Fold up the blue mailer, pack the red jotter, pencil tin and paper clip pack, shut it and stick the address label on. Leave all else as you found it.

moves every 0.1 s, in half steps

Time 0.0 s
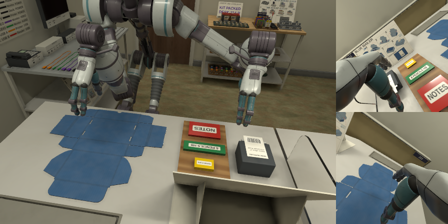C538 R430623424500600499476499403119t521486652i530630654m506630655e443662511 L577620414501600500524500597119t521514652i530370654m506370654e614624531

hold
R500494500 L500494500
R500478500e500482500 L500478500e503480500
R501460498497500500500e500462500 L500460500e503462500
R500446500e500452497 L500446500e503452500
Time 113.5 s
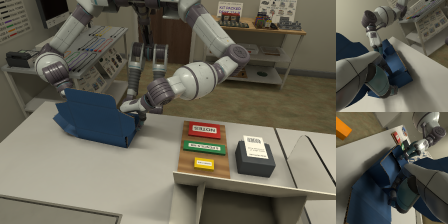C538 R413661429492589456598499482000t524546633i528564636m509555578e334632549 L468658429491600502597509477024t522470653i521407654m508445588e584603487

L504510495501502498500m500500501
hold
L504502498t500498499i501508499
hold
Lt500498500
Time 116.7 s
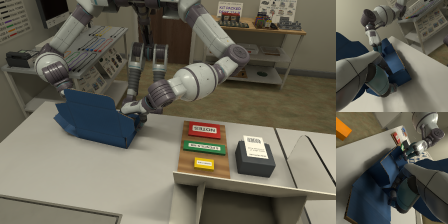C538 R413661430493589456598499482000t524546633i528564636m509555578e333632549 L470659428492600502597508476011t522463652i523417654m509445588e584604487

L503508497
L504510495500502500500
L504512495503504500500
Lt499499500
hold
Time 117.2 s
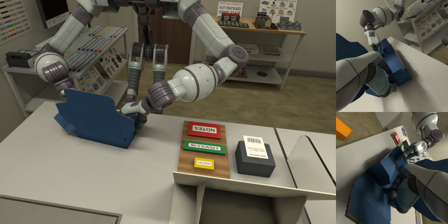C538 R413661430493589456598499482000t524546633i528564636m509555578e334632549 L470659428492600502596509474010t522462652i523418654m509445587e583604487

L505512497i500503500
hold
Li500504499
Lt500498500i501505499
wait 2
L505514497t500498500
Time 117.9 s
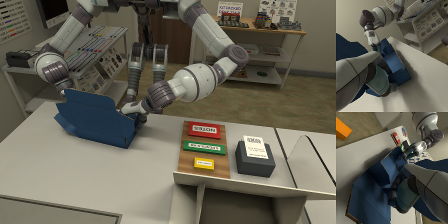C538 R413661430493589456598499482000t524546633i528564636m509555578e333632549 L470659428492600502596509474009t522462652i523419654m509445587e583604487

L504518495t500497500i500506499m500501501
L503520497t501496500i501507499
R498504496 L504522498t501494499i501507499m500501501
L505524497t501492498i501507498m500501501
L505526497t500491498i501509498
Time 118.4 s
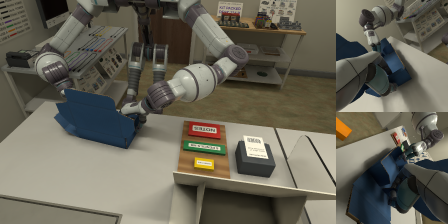C538 R413661430493589456598499482000t524546633i528564636m509555578e334632549 L470660428492600501596508473008t522462652i524423654m509444585e582604487

Lt500490498i501509498m500501501
Lt500489498i501509498
Lt501488497i502509497m500502501
hold
Lt501487496i502509497m500502501
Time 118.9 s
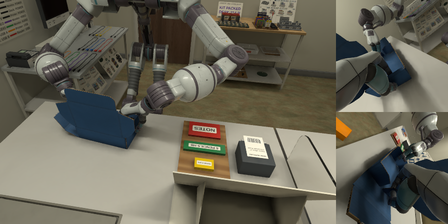C538 R413661430493589456598499482000t524546633i528564636m509555578e334632549 L470660427493600501596507473005t522461652i525427653m509443584e582604487

Lt501486496i501509497
Lt501485496i501510497m500502500
hold
Lt501484495i502510496
Lt501483495i502511496
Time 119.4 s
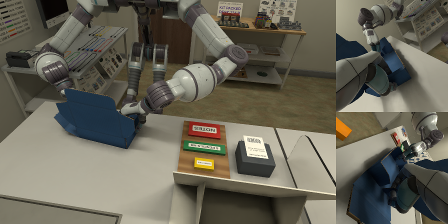C538 R413661430493589456598499482000t524546633i528564636m509555578e334632549 L470660427493600501596507473004t522460652i525429653m509442584e582604486

L505524497t501482495m500503500
L505528497t502481494i502512495
L505530497i502513495
L507532498t502480493m500503500
L507534498t502479493i503514494
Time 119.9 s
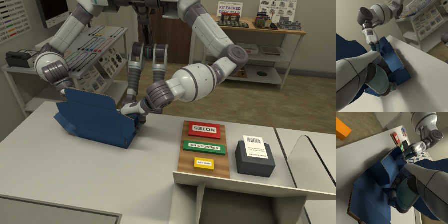C538 R413660430493589456598499482000t524546633i528564636m509555578e334632549 L470661427493600500596507473003t522460652i525430652m508442583e582604486

L507538498t502478493i503514494m500503500
Lt502477493i503515494m500503500
Lt502477492i502515494
Lt502476491i502516493m500503500
Lt502475491i502516493
